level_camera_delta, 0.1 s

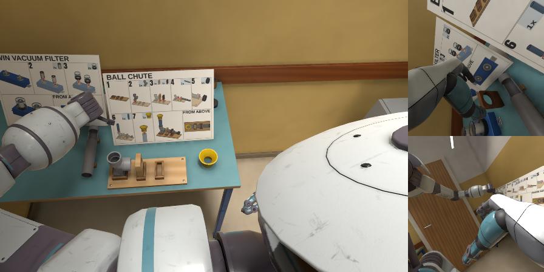R 216 800 255, -72 32 -61, -69 -38 62, 119, tips 21 -14 152, 30 130 154, 6 130 154. L -467 881 687, -57 82 -8, 17 1 -99, 56, tips 21 -6 153, 21 -110 154, 8 -54 93. Base. Camera 1803, 4 81 58, 100 -5 0

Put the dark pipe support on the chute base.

Rt500500500i500500500m500500500 L500503499500500500501t500500500i500500500m500500500 B500500500
